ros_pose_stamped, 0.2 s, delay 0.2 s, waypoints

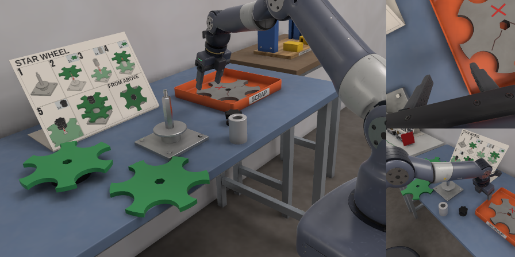R 764 -106 104, 36 1 -93, 2 -100 0, 72. Base. Camera -202 621 519, 75 -50 -43, -59 -80 -9
pose: {position: {x: 0.7637, y: -0.1063, z: 0.1043}, orientation: {x: -0.983, y: -0.008, z: -0.183, w: 0.001}}
gripper: {position: 0.0717}
base: {forward: 0.0000, left: 0.0000, turn_left: 0.000}

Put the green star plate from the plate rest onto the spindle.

pose: {position: {x: 0.7577, y: -0.0052, z: 0.1167}, orientation: {x: -0.980, y: -0.080, z: -0.184, w: 0.016}}
base: {forward: -0.0002, left: 0.0000, turn_left: 0.000}
